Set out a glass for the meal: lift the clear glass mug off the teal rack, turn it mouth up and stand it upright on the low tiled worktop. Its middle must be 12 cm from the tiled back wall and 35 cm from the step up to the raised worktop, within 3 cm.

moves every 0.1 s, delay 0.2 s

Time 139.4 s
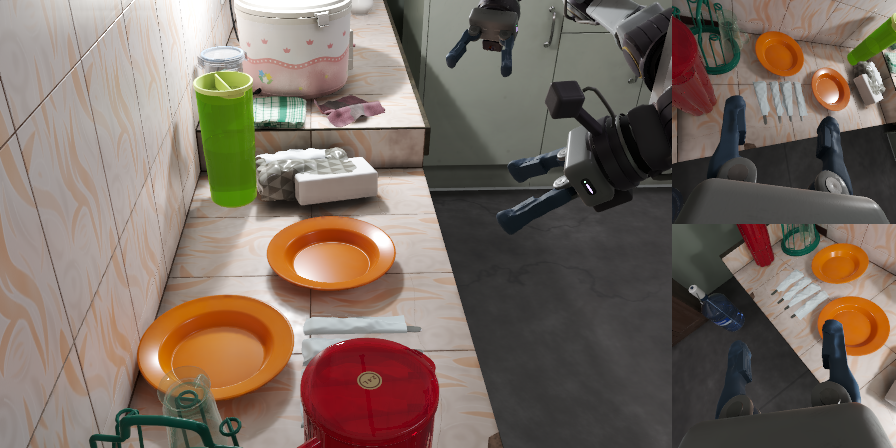C532 R557590504463555425410499544072e623581577 L546586396427560533531486594072e621569338

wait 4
B502498500
B509492500
B519483500
B528473500
B536465500
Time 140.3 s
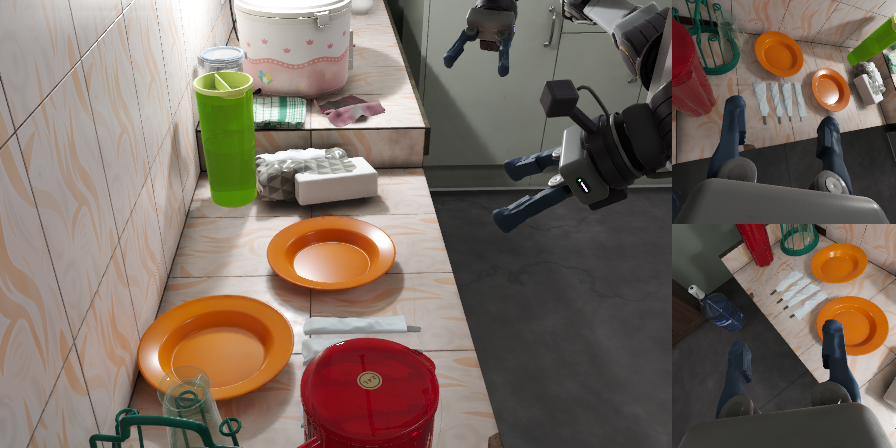C532 R555591505463555425410500544072e622581578 L544587398427560532531486594072e620569339

B541461500
B544459500
B544459500
B540462500
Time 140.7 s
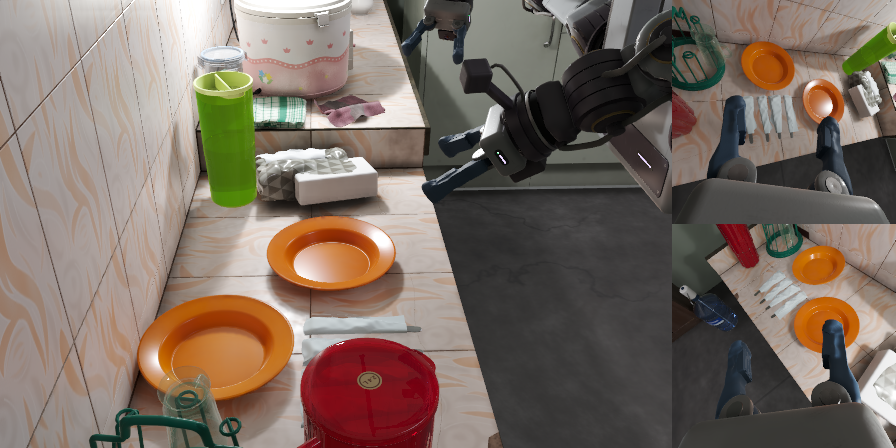C532 R538590521463555425410499544072e607581591 L527586413427560533531486594072e605569353

B534468500
B526475500
B517484500
hold
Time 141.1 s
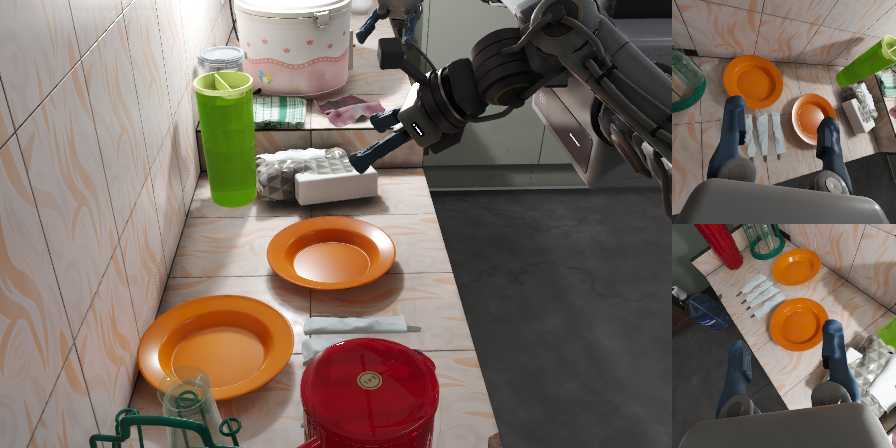C532 R521590536463555425410499544072e588581607 L509586429427560533531486594072e587569369

hold
hold
hold
hold
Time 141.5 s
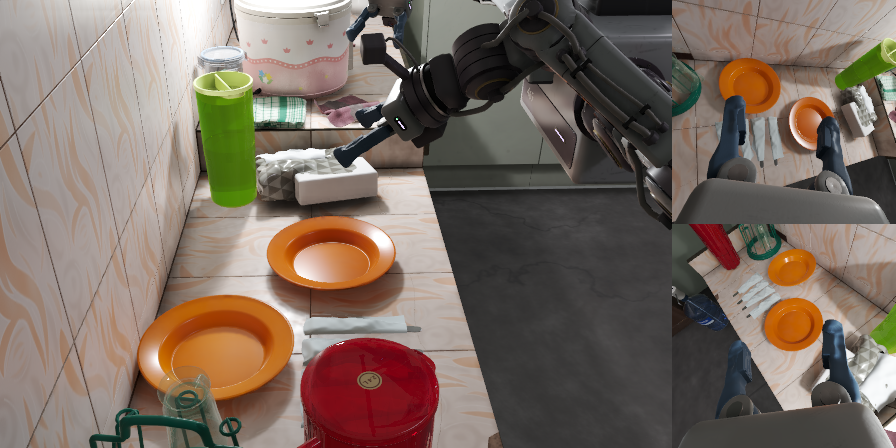C532 R518591538463555425410499544072e584581611 L507586431427560532531486594072e582569373

hold
hold
hold
hold
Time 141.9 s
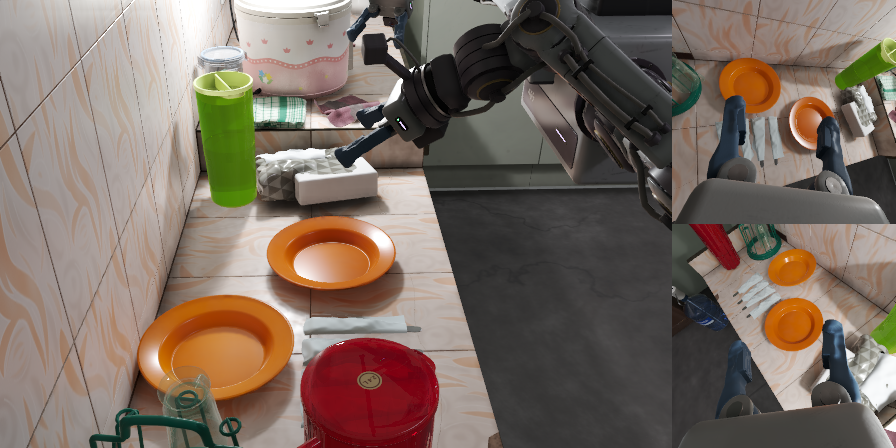C532 R518590538463555425410499544072e584581611 L507586431427560533531486594072e582569372

L491511490500495500500
L481523479500490500500
L470536467500485500500
L465545458500481500500
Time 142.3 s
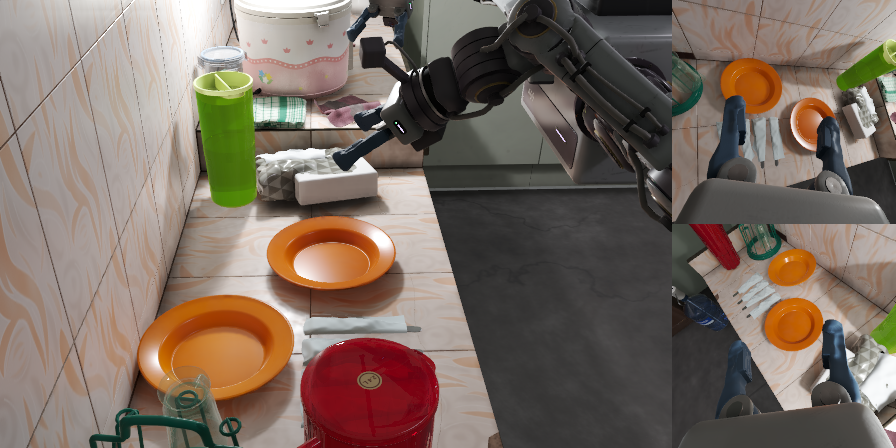C532 R518590538463555425410499544072e584581611 L505588430426560531528486595072e582569372

L463551451500478500500
L463554447500475500500
L463556446500474499500
L464557445500472499500
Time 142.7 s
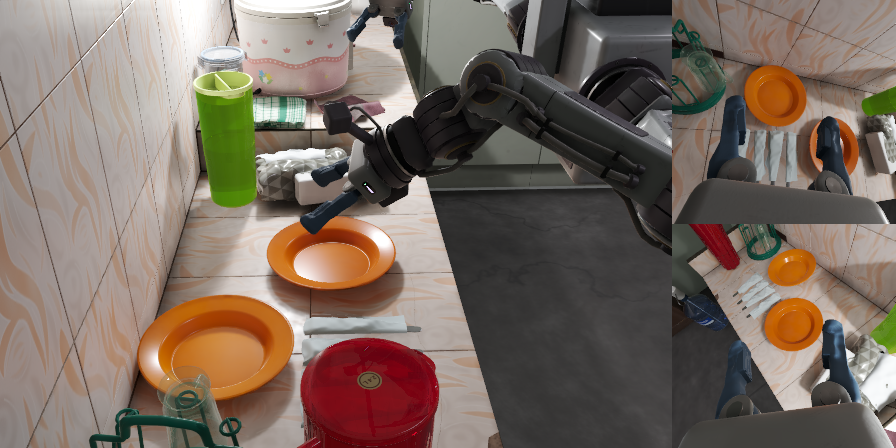C532 R518590538463555425410499544072e584581611 L495600418422561518511486598072e581573372

L465556446500470500500
L466554448500468500500
L469546457500469500500
L474536468499472500500
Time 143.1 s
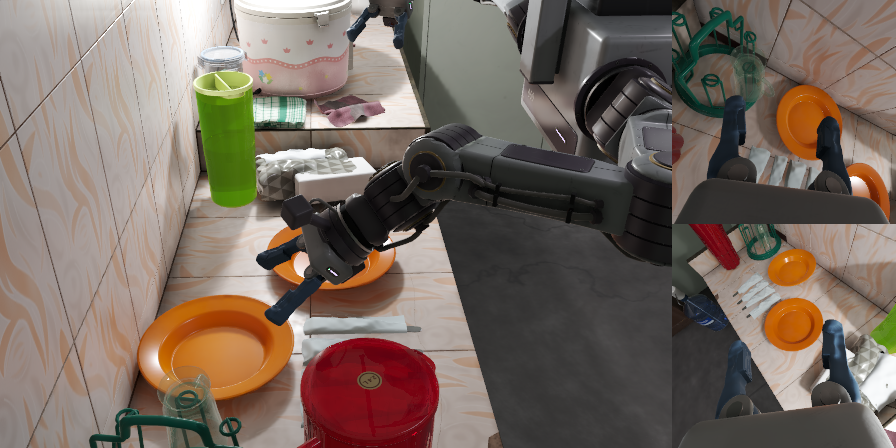C532 R518590538463555425410499544072e584581611 L481621398422562490476485596072e575576373

L483522482499481501500
L492511492
hold
hold
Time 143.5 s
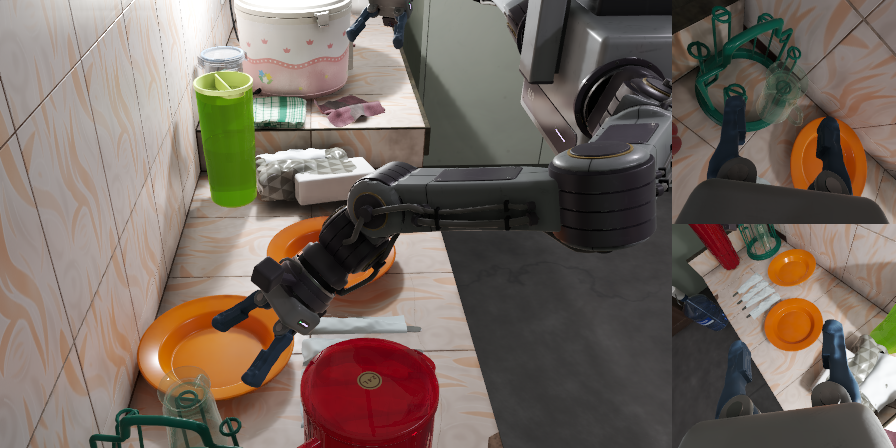C532 R518590538463555425410499544072e584581611 L473633388428562469450485585072e562576379

hold
hold
L489509496499499499500
L478517492498499499500
L468525488497499500500
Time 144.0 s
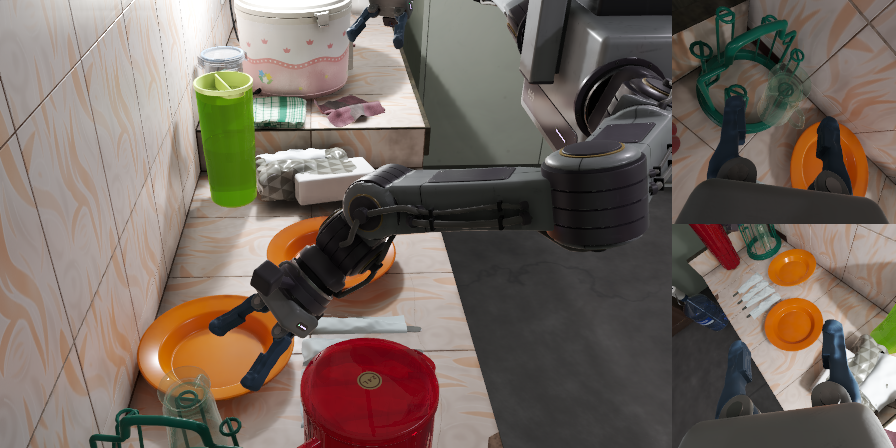C532 R518590538463555425410499544072e584581611 L473633388428561467448485584072e560576380

L465527487497500500500
L470525487497500500500
L476520489
L485512493498500501500
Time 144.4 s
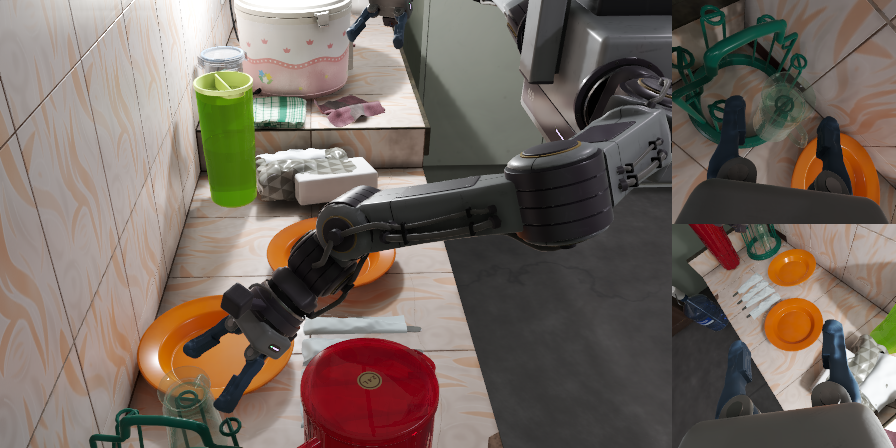C532 R518590538463555425410499544072e584581611 L464640384429561465447488584072e553578385

hold
hold
hold
hold
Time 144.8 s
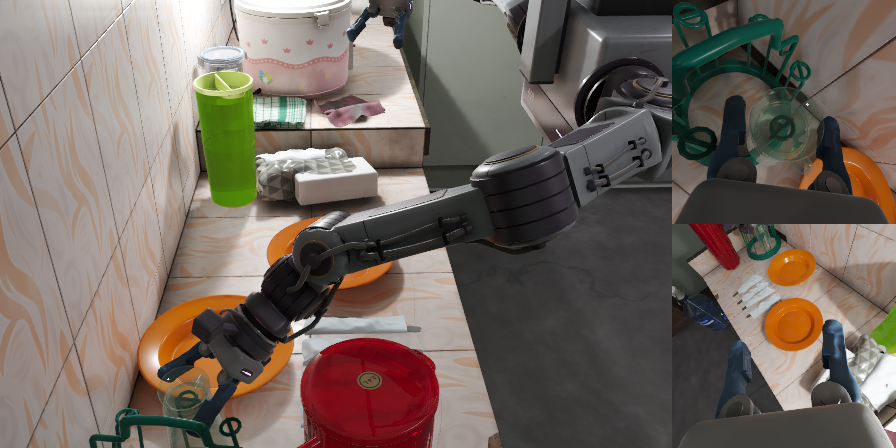C532 R518590538463555425410499544072e584581611 L458645382429560463447489584072e548582389

L500500500500500500460
L500500500500500500460
L500500499500500500460
L500500499500500500460
L500500500500500500460
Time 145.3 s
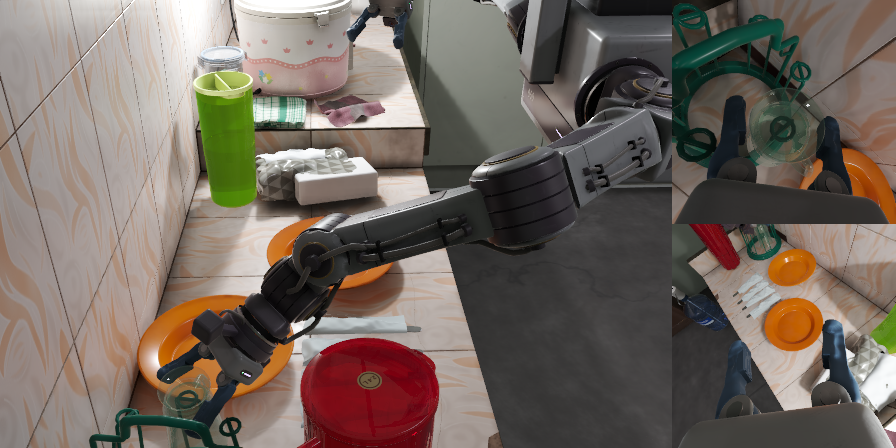C532 R518590538463555425410499544072e584581611 L457645382429560463447489584070e548582389

L500500500500500500490
L500500500500500500490
L500500500500500500490
L500493499
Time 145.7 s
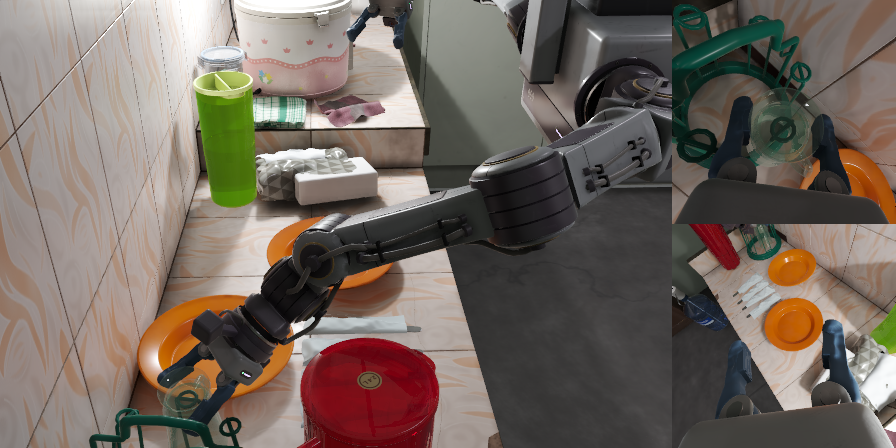C532 R518590538463555425410499544072e584581611 L457645381429560463447489584060e548582389

L500480498
L500461497
L499443496
L499435499497504500500
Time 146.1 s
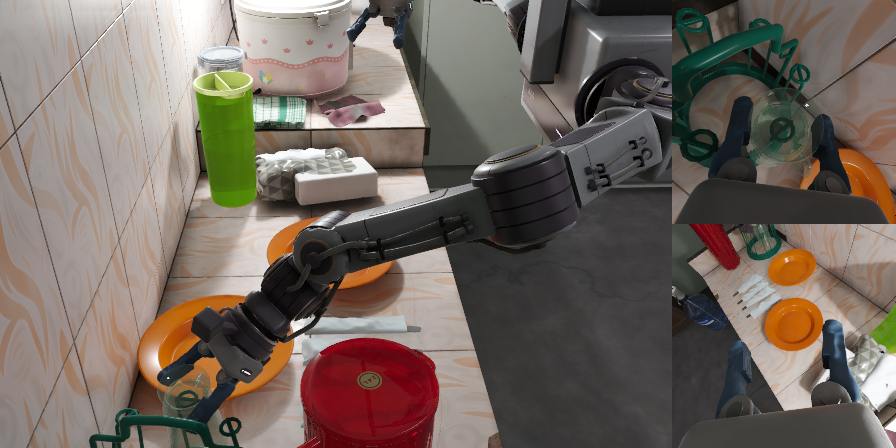C532 R518590539463555425410499544072e584581611 L457643381429560463447490584059e548581389

L500437505491511499500
L500448512484519498500
L501463519477525497500
L502476523473529497500
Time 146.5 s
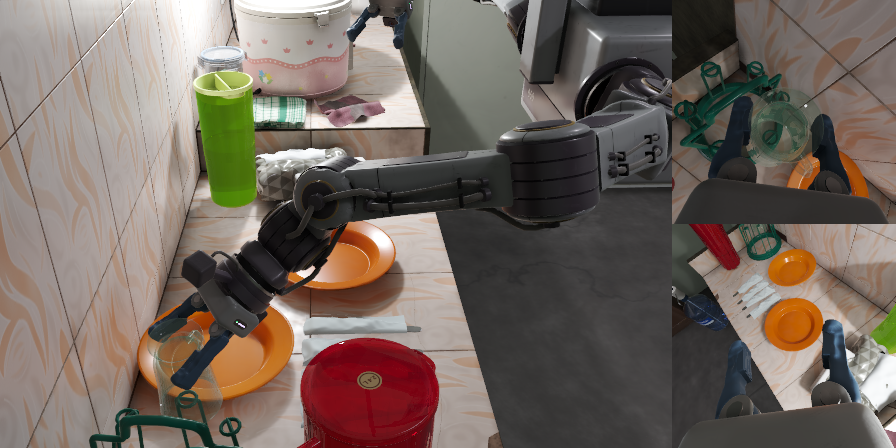C532 R518590538463555425410499544072e584581611 L457624381427559464451493587059e552573386

L503485526471530498500
L505490526470530499500
L506492527469530500500e514500490
L508494527468530500500
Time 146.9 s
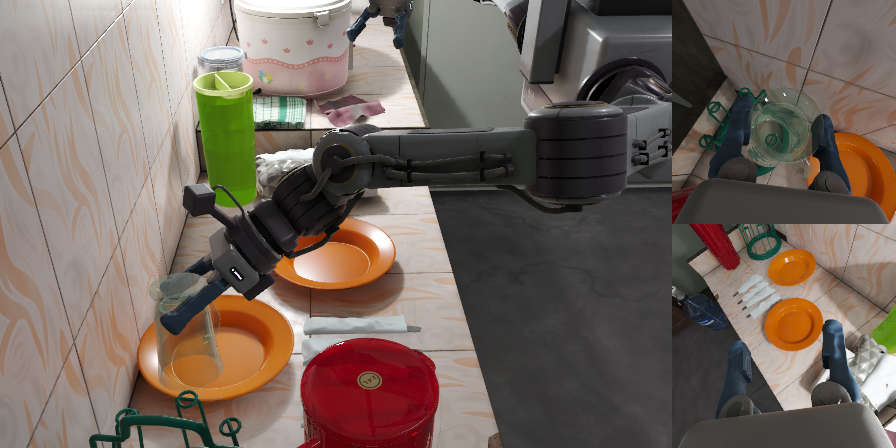C532 R518590538463555425410499544072e584581611 L458614388419552472480521596059e557568384

L509495528468529502500
L511497529468528503500
L512498529467527505500
L513500529467527506500
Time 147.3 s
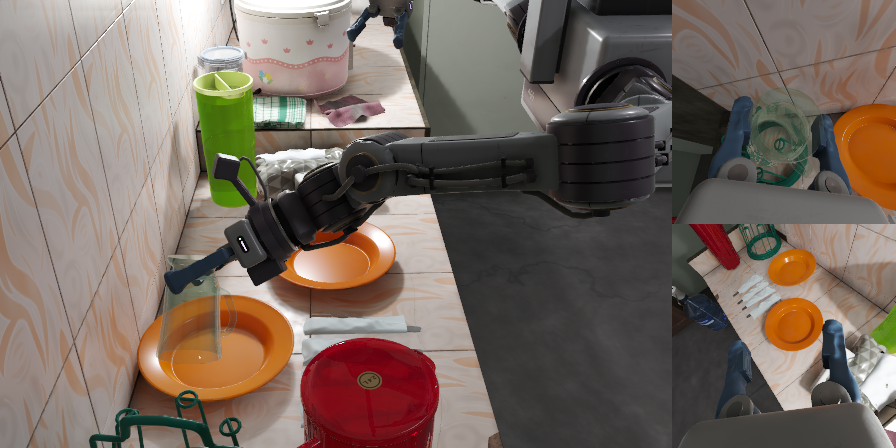C532 R518590538463555425410499544072e584581611 L461612397412544484512555583059e561567381

L514501529466526507500
L515502529466526508500
L515503529466525509500
R497500494500501499500 L515504529466524511500
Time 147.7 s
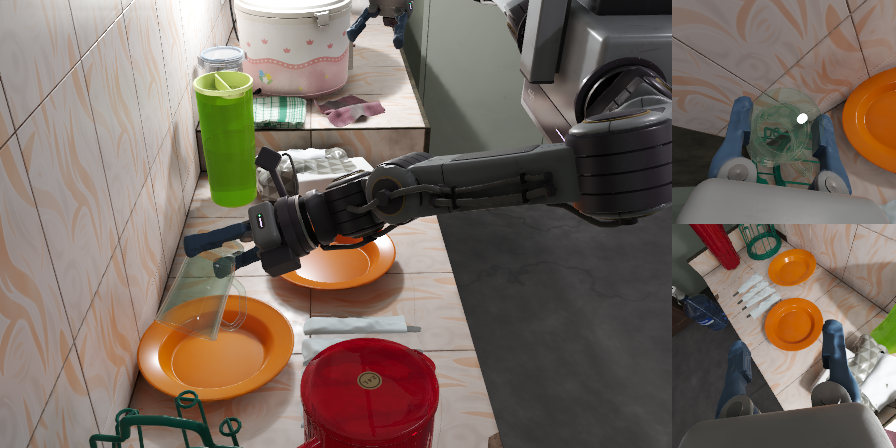C532 R518590538463555425410499544072e584581611 L465612407406534497529582549059e565568379

R493501482499502498500 L515505529466524513500
R488502468498504497500 L515506529466523514500
R483502455497505496500 L514506529466522516500
R480503447496507495500 L514507529466521517500
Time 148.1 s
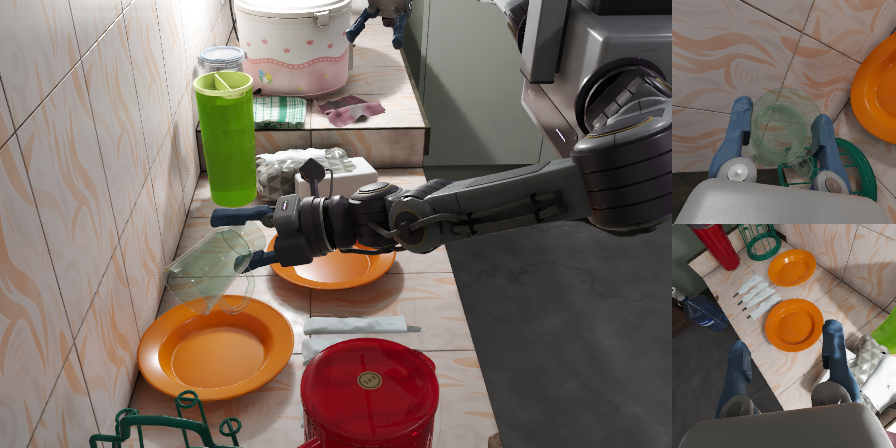C532 R517590536463556425410500544072e583579611 L470613417404525513526596505059e567570377

R479503443496508494500 L513507529466520519500
R478504441495508494500 L512508529467519520500e486512506
R478504440495509494500 L511507530468519522500e483512508
R477505439494509493500 L510508531468518524500
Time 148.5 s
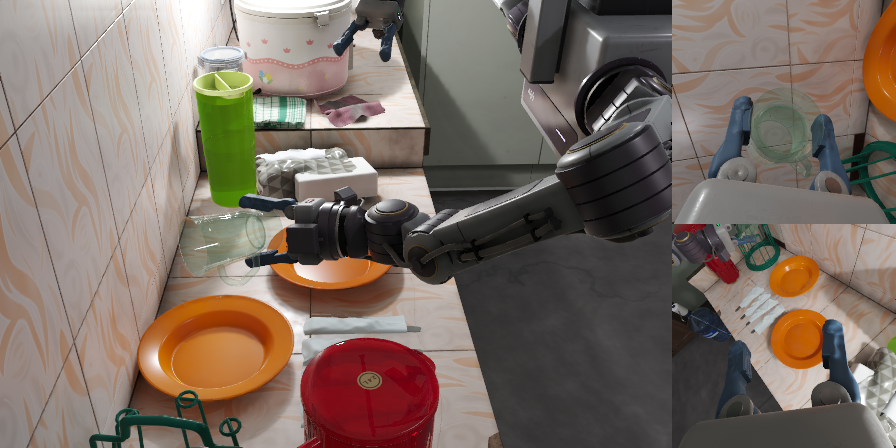C532 R512591523461556426413506550072e571567606 L474615426405516527507594468059e564572378

R477506440494510493500 L509507532469517525500
R476507440494511492500 L508507533470516527500
R476508440494512491500 L507506535471515528500
R475509441493514490500e460493443 L506506536472514529500
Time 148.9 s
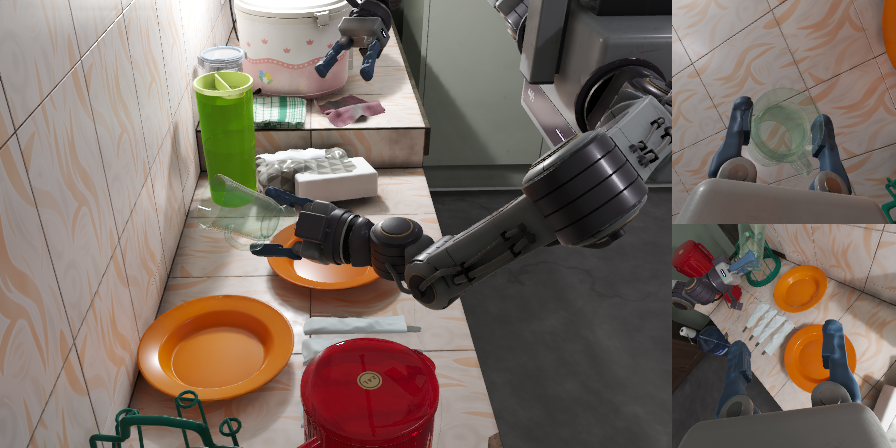C532 R503593501458555428421516559072e555555593 L478618437411504545471570435059e557576382

R475511444492516488500 L505505537473512530500
R478511452492516488500 L504505535476510529500
R482512463492515489500 L503503532481509526500
R488510476494512491500 L502502524487506519500
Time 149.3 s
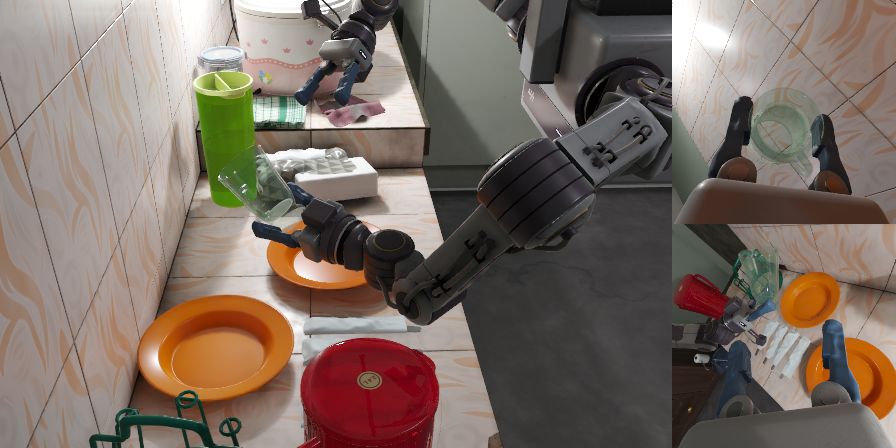C532 R495596481454556431433529568072e541552574 L480620449420493559442531425059e548581389

R493506487 L501501514492503511500
hold
hold
hold
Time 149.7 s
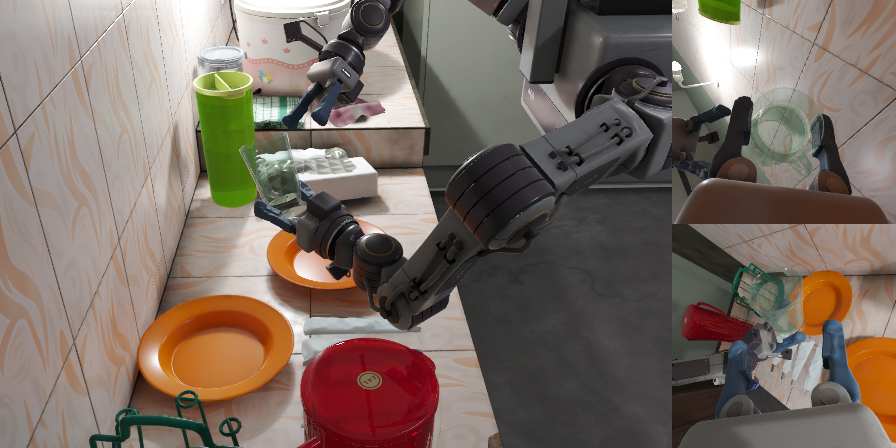C532 R490600471450556434447541574072e536553563 L481621458428486567432501427059e543585395

hold
R493507492
R487515483500500501500
R481522475
R480523473
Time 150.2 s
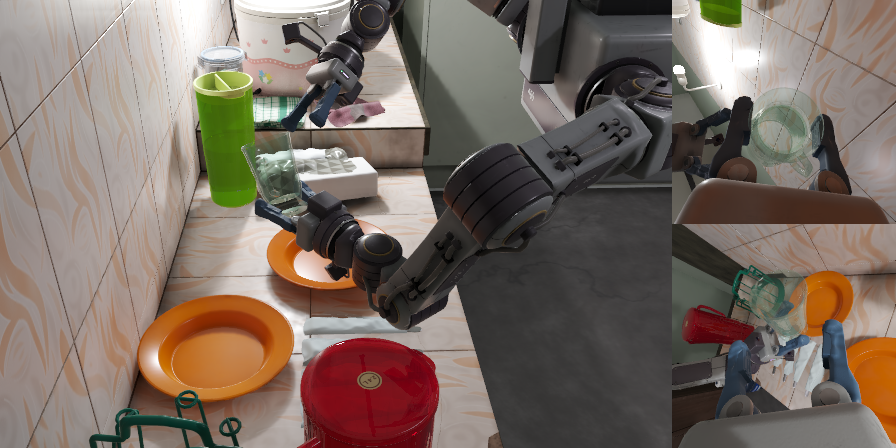C532 R489600470450556434448541575072e535553561 L481621458428486568432500427059e543585395

R482521476500500501500
R485517481
R491510488
R495505495500501501500
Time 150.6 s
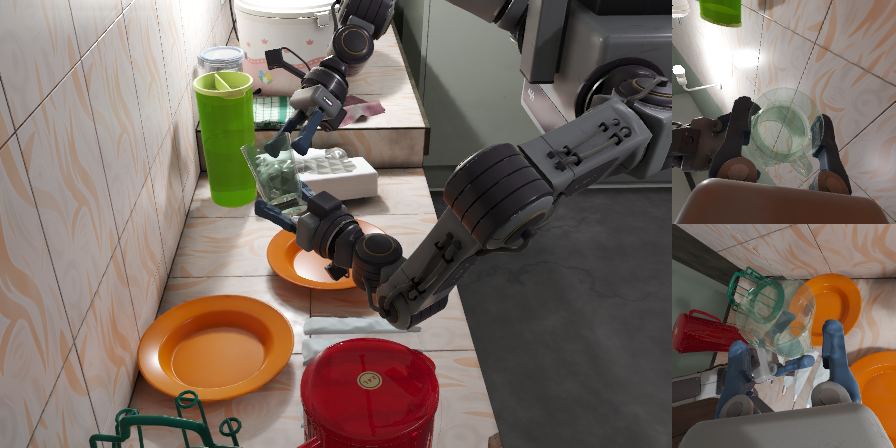C532 R483607462450556434448541575072e531559552 L481621458428486568432500427059e543585395

hold
hold
hold
R500500499500500500460
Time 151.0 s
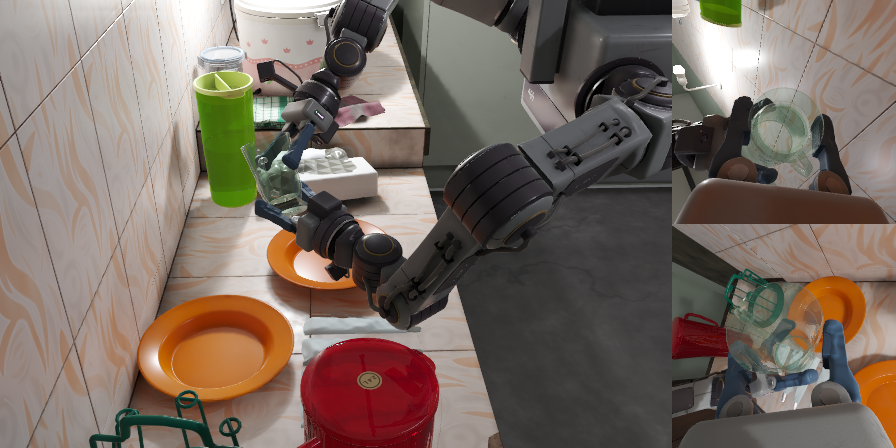C532 R480610459449555434448541575072e530561549 L481621458428486568432500427059e543585395

R500500500500500500460
R500500500500500500460
R499500500500500500460
R499500500500500500490
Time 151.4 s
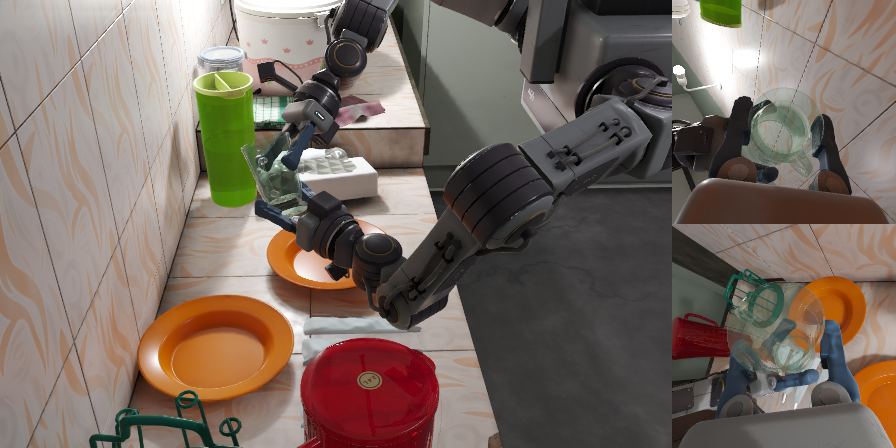C532 R480610459449555434448541575067e530561548 L481621458428486568432500427059e543585395

R500500500500500500490
R500500500500500500490
hold
hold
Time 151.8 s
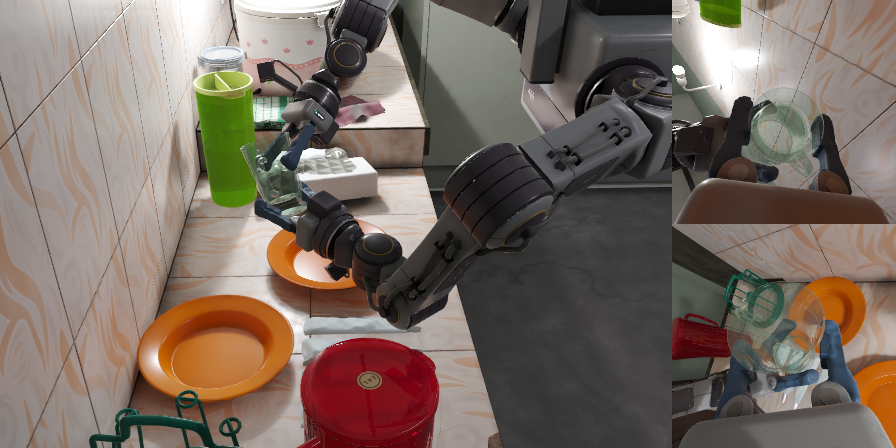C532 R480610459449555434448541575066e530561548 L481621458428486568432500427059e543585395

hold
hold
L500499500501501500513
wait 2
L500500500500500500500
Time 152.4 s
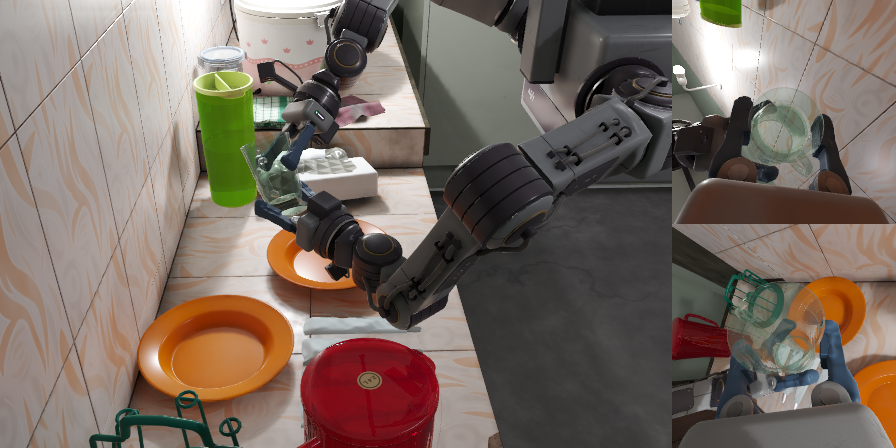C532 R480610459449555434448541575066e530561548 L481621458428486568431500427061e543585395

hold
hold
R496499505501500501500 L505502495
R488499513502502502500 L514503486
R480501525505503504500 L524505476e522503475
